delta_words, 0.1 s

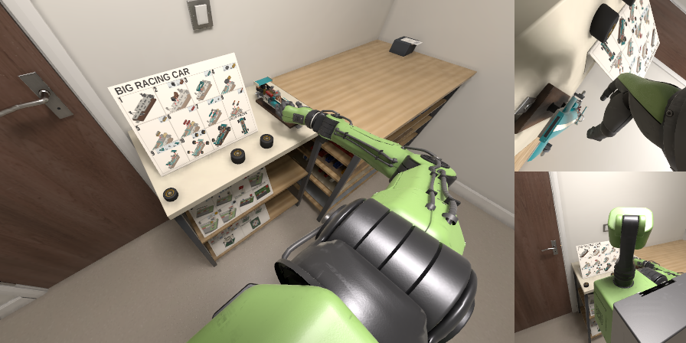R 122 440 680, -10 7 99, -99 6 -10, 45, tips 15 5 125, 15 88 126, 6 43 74, -10 40 66. Base. Head -38 52. Camera 543, 0 79 61, 100 0 0

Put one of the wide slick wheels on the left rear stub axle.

R left 34 down 19 near 41 ccw 10 tipleft 1 close 1t500500500i500500500m500500500r500500499 B500500500
